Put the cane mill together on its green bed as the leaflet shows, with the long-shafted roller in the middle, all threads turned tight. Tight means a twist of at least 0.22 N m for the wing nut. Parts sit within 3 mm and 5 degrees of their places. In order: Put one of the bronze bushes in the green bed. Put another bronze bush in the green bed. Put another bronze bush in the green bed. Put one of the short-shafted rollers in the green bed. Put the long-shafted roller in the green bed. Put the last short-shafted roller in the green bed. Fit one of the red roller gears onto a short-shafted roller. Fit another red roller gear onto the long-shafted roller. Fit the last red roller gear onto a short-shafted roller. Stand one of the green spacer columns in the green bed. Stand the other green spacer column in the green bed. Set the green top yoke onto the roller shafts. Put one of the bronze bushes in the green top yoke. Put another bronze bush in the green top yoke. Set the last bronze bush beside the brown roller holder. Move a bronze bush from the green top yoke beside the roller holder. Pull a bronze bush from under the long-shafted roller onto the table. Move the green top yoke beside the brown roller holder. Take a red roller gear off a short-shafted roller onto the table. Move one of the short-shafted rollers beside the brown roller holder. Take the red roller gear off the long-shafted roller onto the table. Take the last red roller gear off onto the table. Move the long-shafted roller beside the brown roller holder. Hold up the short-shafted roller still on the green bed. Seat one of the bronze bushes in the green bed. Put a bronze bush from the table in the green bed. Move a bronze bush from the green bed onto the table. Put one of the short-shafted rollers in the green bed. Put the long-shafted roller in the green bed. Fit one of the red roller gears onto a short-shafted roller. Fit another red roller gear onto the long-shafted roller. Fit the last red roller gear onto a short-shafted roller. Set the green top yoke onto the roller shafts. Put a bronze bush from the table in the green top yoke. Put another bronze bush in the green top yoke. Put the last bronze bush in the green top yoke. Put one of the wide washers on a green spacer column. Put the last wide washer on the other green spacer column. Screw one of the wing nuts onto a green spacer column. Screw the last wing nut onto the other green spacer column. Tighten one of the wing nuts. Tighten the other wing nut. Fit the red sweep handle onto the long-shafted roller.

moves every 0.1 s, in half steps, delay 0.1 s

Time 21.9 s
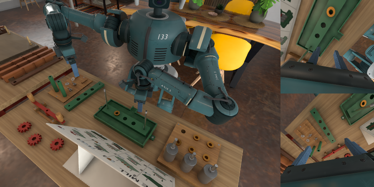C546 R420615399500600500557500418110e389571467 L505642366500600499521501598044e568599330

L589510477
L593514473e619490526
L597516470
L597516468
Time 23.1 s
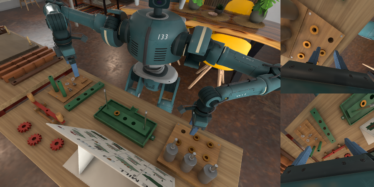C546 R420615399500600500557500418110e389571467 L564654343499600499522501597044e634590365

L529514479498500500500
L516512487
L506508494
hold
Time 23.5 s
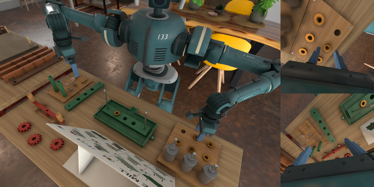C546 R420615399500600500557500418110e389571467 L570656339499600499522501597044e638588370

L500500500
hold
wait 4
L498512500
L498524500
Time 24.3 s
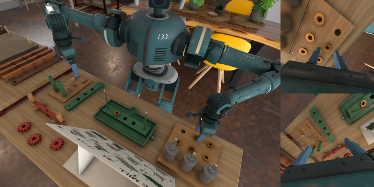C546 R420615399500600500557500418110e389571467 L570657338499600498522502597044e638588370

L500530500
L500528500
L500520500
L500512500
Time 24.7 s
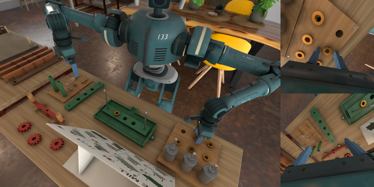C546 R420615399500600500557500418110e389571467 L569663338499600499522501597044e637589369

hold
hold
L500500500500500500460
L500500500500500500460
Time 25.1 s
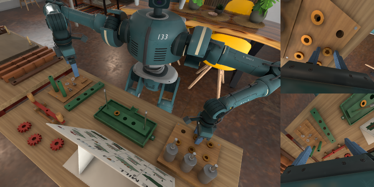C546 R420615399500600500557500418110e389571467 L569664338499600499522501597044e637589369

L500500500500500500460
hold
hold
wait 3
L500486500
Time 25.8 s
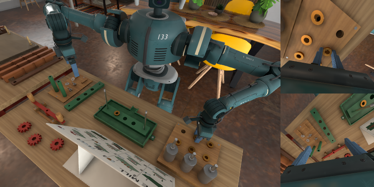C546 R420615399500600500557500418110e389571467 L569664338499600499522501597028e637590369

L500474500
L498464502
L496460504
L490460508
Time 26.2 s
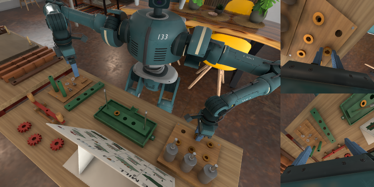C546 R420615399500600500557500418110e389571467 L569658339499600499522502597028e637588370

L482464513500498500500
L473470519500496500500
L465472523502494500500
L455472528502494500500
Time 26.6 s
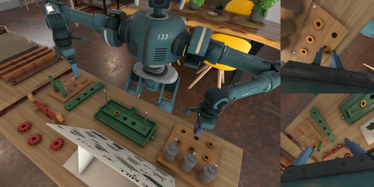C546 R420615399500600500557500418110e389571467 L566651341499600498521502598028e636588368

L447474530500494500500e464508451
L437476532500492500500
L429478535500492500500
L421480535500492500500
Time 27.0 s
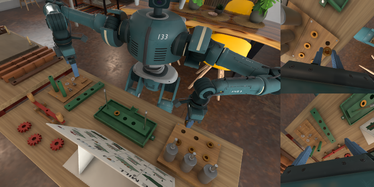C546 R420615399500600500557500418110e389571467 L554645348500600499516501599028e629590358

L417480533502492500500
L413482531502490500500
L409486529500490502500
L409488525500490502500
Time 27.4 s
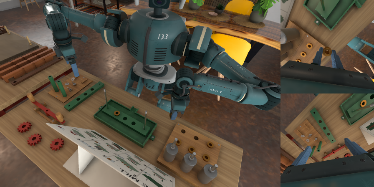C546 R420615399500600500557500418110e389571467 L537641355501600499509501600028e610595342

L409490521500490500500e386502456
L411492519500490500500e393498466
L415494517500492502500e399498480
L420498513500492502500
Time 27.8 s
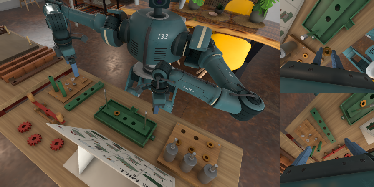C546 R420615399500600500557500418110e389571467 L517639360501600499502501600028e586596332

L422502509500492502500
L430508507500494500500
L436510504500494500500
L442512500500494502500
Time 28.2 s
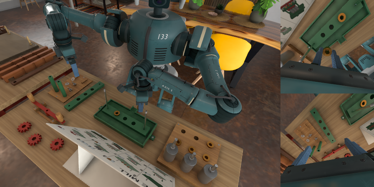C546 R420615399500600500557500418110e389571467 L500640362501600499496501600028e567596330

L450518500500494502500
L458522500
L464526497500496500500
L472530497500496500500
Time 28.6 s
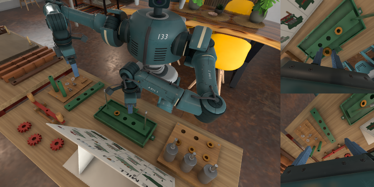C546 R420615399500600500557500418110e389571467 L489643362500600499492501600028e557598331

L478534497
L486534497500498502500
L492532498
L496524500
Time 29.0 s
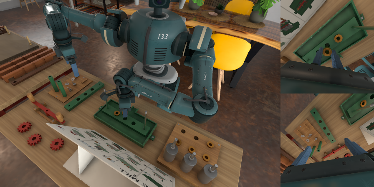C546 R420615399500600500557500418110e389571467 L484650362500600499490501599028e553602333

L498514500
hold
hold
hold
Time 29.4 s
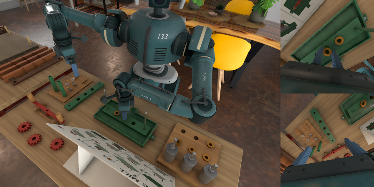C546 R420615399500600500557500418110e389571467 L483654362500600499490501599028e553604333

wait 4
L500502502
L502506502498500498500
L502508502498502498500
L502508500500508500500
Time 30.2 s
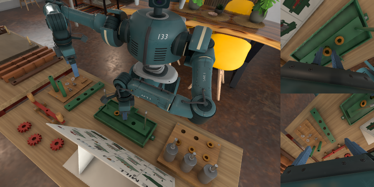C546 R420615399500600500557500418110e389571467 L484655362500600498490502599028e553604333

L500508500500518500500
L500506500500528500500
L500504500500534500500
L500504500500536500500
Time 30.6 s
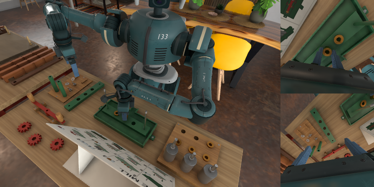C546 R420615399500600500557500418110e389571467 L484656362500600498506502600028e553604333

L500506500500528500500
L500508500500514500500
L500510500
L500512500
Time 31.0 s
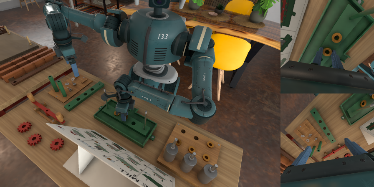C546 R420615399500600500557500418110e389571467 L484658362500600498522502597028e553604333

L500510500
L500508500
L500506500
hold
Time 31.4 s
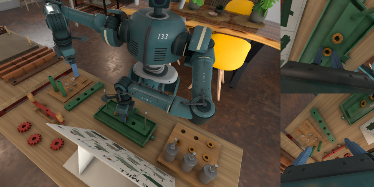C546 R420615399500600500557500418110e389571467 L484660362500600498522502598028e554605333

hold
L500502500500500500513
hold
hold
hold
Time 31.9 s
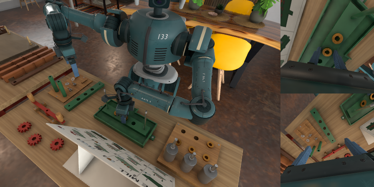C546 R420615399500600500557500418110e389571467 L484660362500600498522502597041e554605333

L500492500
L500480500e496482496
L500462500
L502446502500500500503
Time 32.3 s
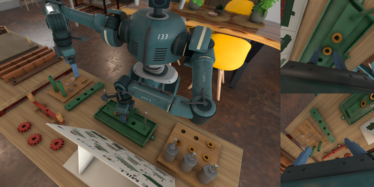C546 R420615399500600500557500418110e389571467 L484657362500600498522502598041e553604333

L506438502
L508440500
L512444500
L516448501
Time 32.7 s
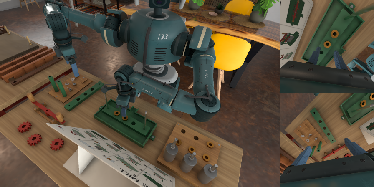C546 R420615399500600500557500418110e389571467 L485644362500600498522502598044e554598332

L520452501
L522456499
L526460499e524472493
L530466499e530458493
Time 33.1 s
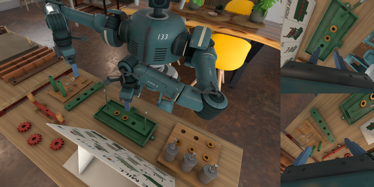C546 R420615399500600500557500418110e389571467 L490634362500600498522502598044e556593331

L534470499e534458493
L538476499
L542480496
L546484494
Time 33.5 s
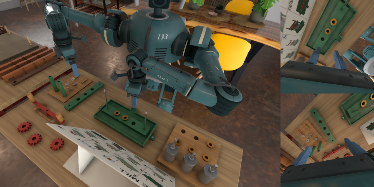C546 R420615399500600500557500418110e389571467 L498628362500600498522502598044e563585329

L550490494
L554494492
L558498490
L562504488
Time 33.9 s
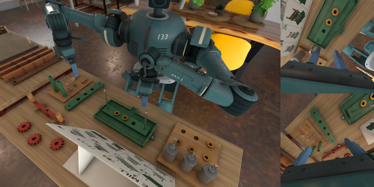C546 R420615399500600500557500418110e389571467 L509626360500600498522502598044e574585329

L566508488
L570512485
L571516481
L575522479
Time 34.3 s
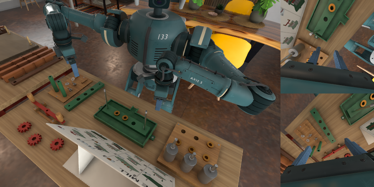C546 R420615399500600500557500418110e389571467 L525629356500600498522502598044e596587334

L581526475
L585530473
L587534471
L591536467
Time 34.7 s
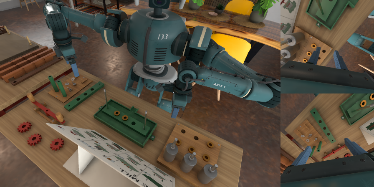C546 R420615399500600500557500418110e389571467 L541634352500600499522501598044e613589343

L591538463
L591542461
L591544459
L590544455
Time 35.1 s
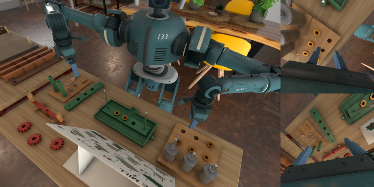C546 R420615399500600500557500418110e389571467 L561643343500600499522501598044e632589361

L584542453
L576542453
L561536460
L543526470
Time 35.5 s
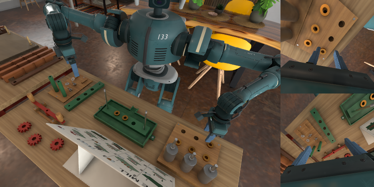C546 R420615399500600500557500418110e389571467 L578652333500600499522501598044e640585375

L525518481
L512512490
L506508496
hold
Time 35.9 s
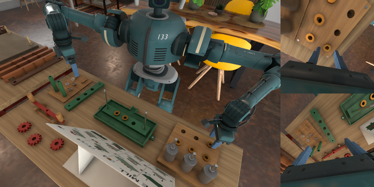C546 R420615399500600500557500418110e389571467 L583656330500600499522501598044e641585377

hold
hold
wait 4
L498512500
L498526500
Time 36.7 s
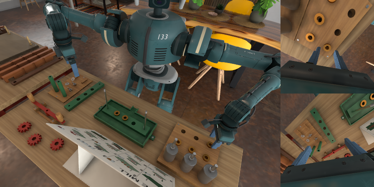C546 R420615399500600500557500418110e389571467 L583657330500600499522501598044e641585377

L500532500502502500500
L500530500
L500522500500500500500
L500512500
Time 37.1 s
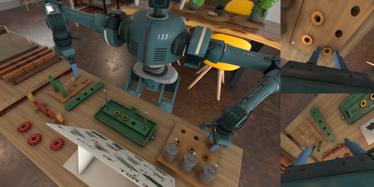C546 R420615399500600500557500418110e389571467 L583663330500600500523500597044e640586375

L500504500
hold
L500500500500500500460
L500500500500500500460
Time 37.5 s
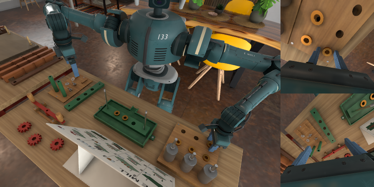C546 R420615399500600500557500418110e389571467 L583664330500600499523501597043e640586375

L500500500500500500462
hold
hold
hold
L500488500
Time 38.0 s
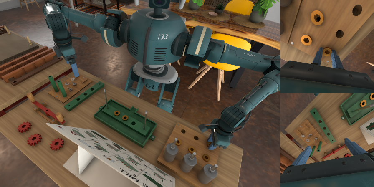C546 R420615399500600500557500418110e389571467 L583664330500600499522501597028e640586375

L498476500
L496468500
L492464502500498500500
L480460507
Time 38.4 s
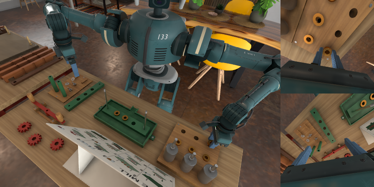C546 R420615399500600500557500418110e389571467 L582659330500600499522501597028e640585375

L464456511500496500500
L444448514500492500500
L429440519500492500500
L421436521500492500500
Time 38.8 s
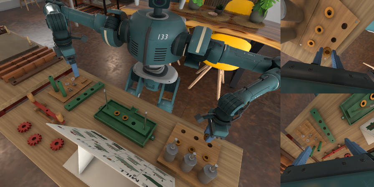C546 R420615399500600500557500418110e389571467 L573648332500600499518501598028e639586373

L419436523500492502500e460508435
L417438523502492502500e451502430
L415438523502492500500e439498422
L415440523500490500500
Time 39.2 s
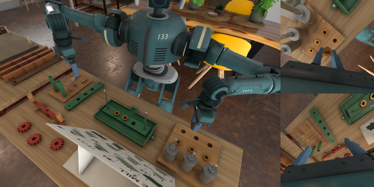C546 R420615399500600500557500418110e389571467 L555634337500600499512501599028e630588359

L415444523500490500500
L419450523502492502500
L423454523502492502500
L427460521500492500500e424472455
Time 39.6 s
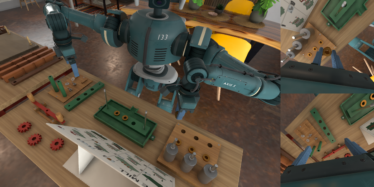C546 R420615399500600500557500418110e389571467 L538622343500600499506501600028e613586343

L431468519500494500500e427462465
L437474516500494502500e435466474
L443480516500494502500e439474480
L447486516500494500500
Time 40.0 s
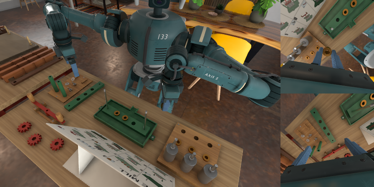C546 R420615399500600500557500418110e389571467 L523616347500600499500501600028e597579335

L448490514500496500500e446474488
L452496514500496502500e456470494
L454500512500496502500e460480493
L458508512500496500500e458492494
